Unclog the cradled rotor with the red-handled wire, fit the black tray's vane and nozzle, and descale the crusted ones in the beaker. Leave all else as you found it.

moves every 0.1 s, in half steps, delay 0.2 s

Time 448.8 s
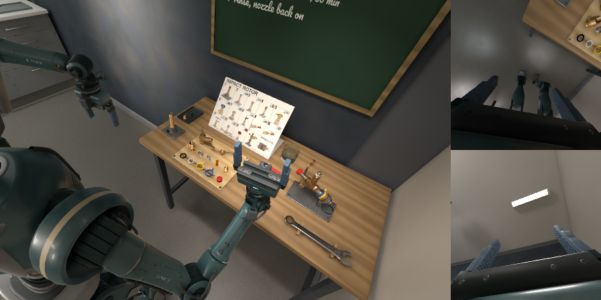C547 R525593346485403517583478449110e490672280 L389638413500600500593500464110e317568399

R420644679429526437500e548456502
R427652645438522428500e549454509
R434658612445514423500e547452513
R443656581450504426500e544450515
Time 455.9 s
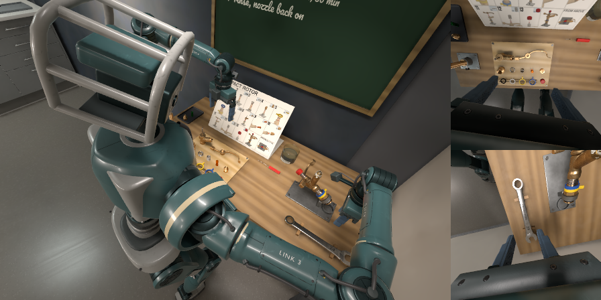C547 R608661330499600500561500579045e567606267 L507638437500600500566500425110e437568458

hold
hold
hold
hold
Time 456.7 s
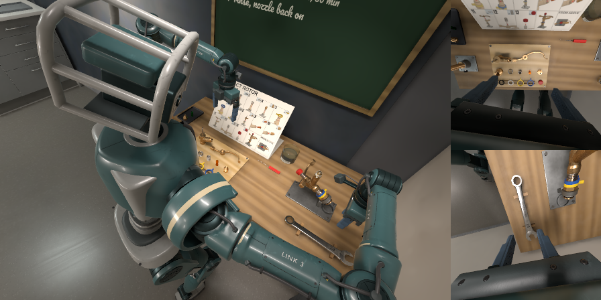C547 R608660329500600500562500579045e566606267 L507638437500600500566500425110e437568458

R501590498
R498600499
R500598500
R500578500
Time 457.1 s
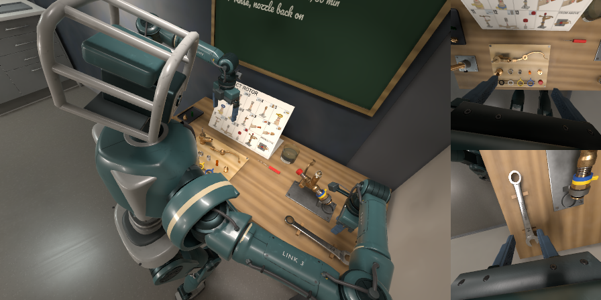C547 R608677329499600500562501579045e567611268 L507638437500600500566500425110e437568458

R500554500
R500526500
R500508500
hold
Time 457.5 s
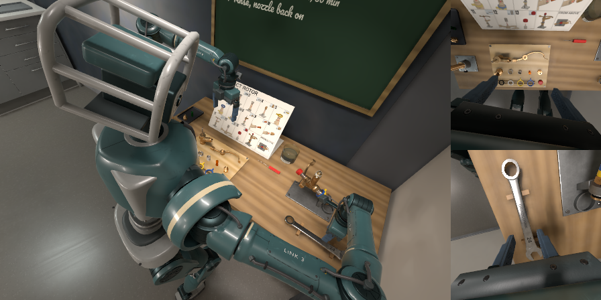C547 R608693329500600500562501579045e568614270 L507638437500600500566500425110e437568458

hold
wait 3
R499522497501498498500
R498544495
R499554497500498500500e505506512
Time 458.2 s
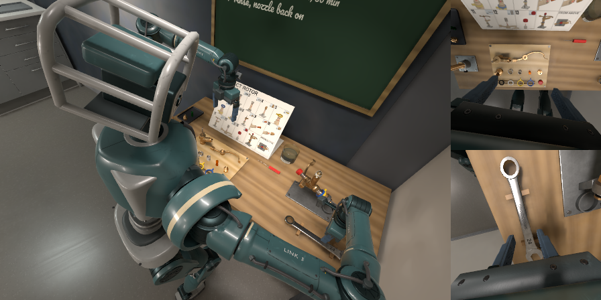C547 R608694329500600500561500579045e568615270 L507638437500600500566500425110e437568458

R500550500e507508517
R501540503
R500536500
R500528500
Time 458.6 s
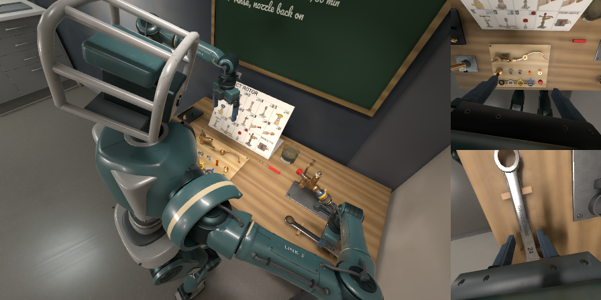C547 R608705329500600500561500580045e569617273 L507638437500600500566500425110e437568458

R500520500
R500510500
R500504500
hold
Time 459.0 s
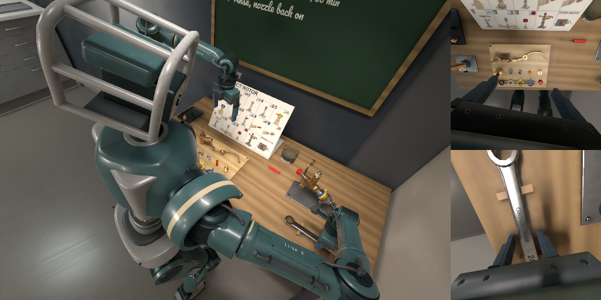C547 R608710329500600500561500580045e570619274 L507638437500600500566500425110e437568458

R500500500500500500460
R500500500500500500460
R500500500500500500460
hold
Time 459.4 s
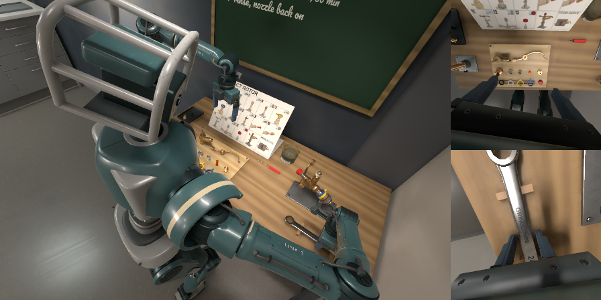C547 R608710329500600500560500580031e570619275 L507638437500600500566500425110e437568458

hold
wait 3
R498482499
R498462499
R497442505500498500500
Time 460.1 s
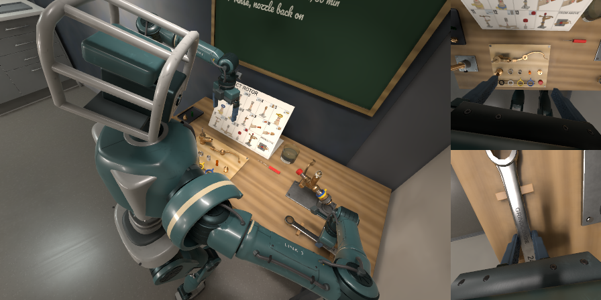C547 R608710328500600500560500580025e570618274 L507638437500600500566500425110e437568458

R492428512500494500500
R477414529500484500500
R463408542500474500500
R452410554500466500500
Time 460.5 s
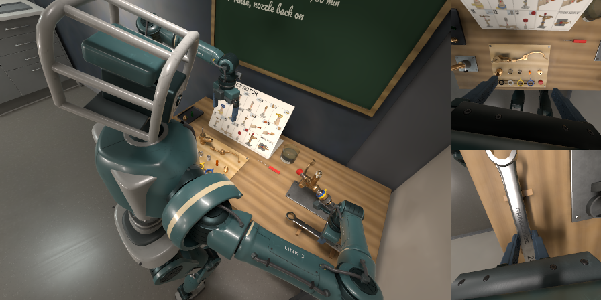C547 R607699330500600500559500581025e569615271 L507638437500600500566500425110e437568458

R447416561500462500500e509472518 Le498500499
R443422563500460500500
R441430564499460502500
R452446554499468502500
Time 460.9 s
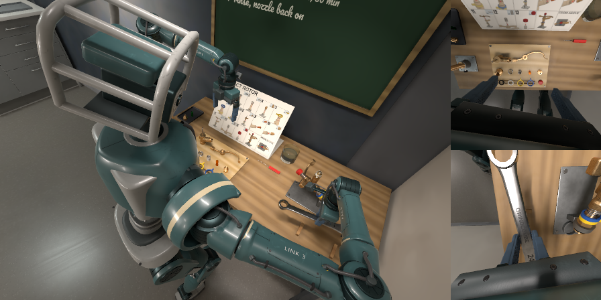C547 R598680341501600500538499592016e569610272 L507638437500600500566500425110e437568458

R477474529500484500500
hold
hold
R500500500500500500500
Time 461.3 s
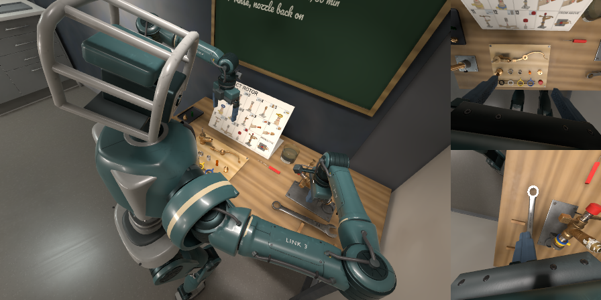C547 R588668352501600500516500599000e572606278 L507638437500600500566500425110e437568458

R504504500500500500540
R519516498500504500540
R536534496500510500540
R550556494500520500532
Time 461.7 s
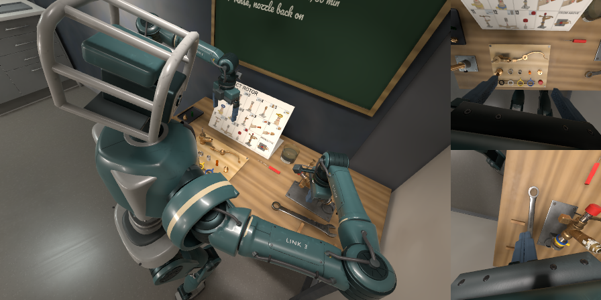C547 R589669351501600500517500599008e572607279 L507638437500600500566500425110e437568458

R555576494500528500500
R547590497502532501500
R533588497502530501500
R517572497500522500500
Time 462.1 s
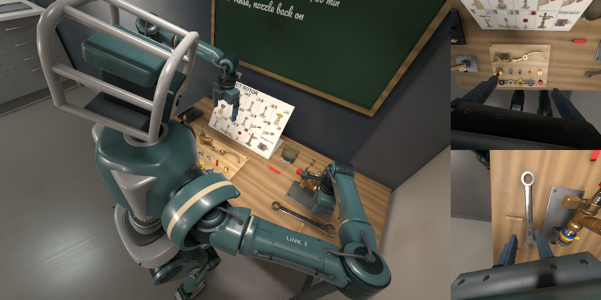C547 R598680350500600500530500595040e573610281 L507638437500600500566500425110e437568458

R507550499500512500500
R502524501
hold
hold
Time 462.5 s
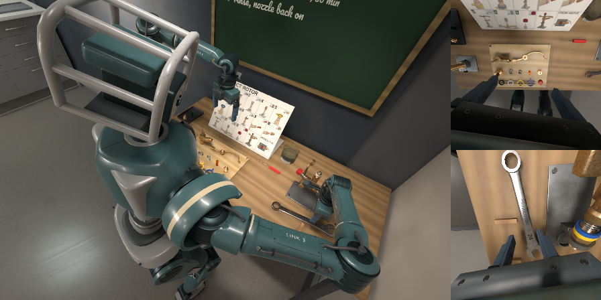C547 R603696350500600500545500589045e574616285 L507638437500600500566500425110e437568458

hold
hold
R500500500
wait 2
R501518503500498500500
R503534504
